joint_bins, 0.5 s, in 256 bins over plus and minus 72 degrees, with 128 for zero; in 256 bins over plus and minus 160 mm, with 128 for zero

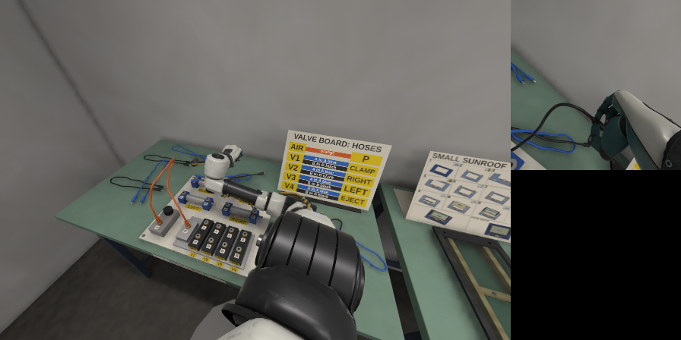R joints 2 46 98 -19 -87 74, 395 -620 162, 2 -50 -87, 28 -83 48, 1, tips 18 36 105, 18 58 108, 7 45 62, -10 43 56, -22 42 51. Torso joints 409. Base. Head -64 40. Camera 31 -82 660, 32 -68 -65, -90 -43 1

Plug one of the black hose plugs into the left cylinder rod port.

122 108 144 102 127 174 0 128 128 128 128 128 128 128 128 128 128 128 128 128 128 128 128 128 128 128 128 128
